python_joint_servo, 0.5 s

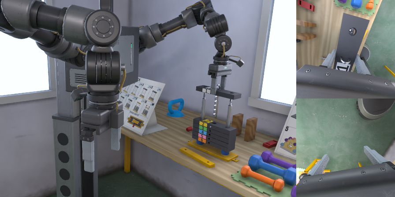R joints -13 109 8 117 -76 14 122, 355 -550 1015, 0 0 -100, 0 100 0, 110. L joints 119 17 -117 100 -68 24 -37, 530 151 1050, 0 0 -100, -46 -89 0, 56. Torso joints 744. Base. Camera 657 -1067 1308, -34 91 -25, 93 36 3
right.servo_j([-0.232, 1.904, 0.136, 2.037, -1.326, 0.240, 2.128])
right.gripper.move(0.110)
left.servo_j([2.081, 0.303, -2.044, 1.749, -1.185, 0.425, -0.642])
left.gripper.move(0.056)
torso.move(0.744)
base.move(0.000, 0.000, 0.000)

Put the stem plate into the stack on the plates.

right.servo_j([-0.217, 1.898, 0.128, 2.040, -1.334, 0.239, 2.125])
left.servo_j([2.055, 0.303, -2.046, 1.765, -1.170, 0.393, -0.625])
left.gripper.move(0.046)
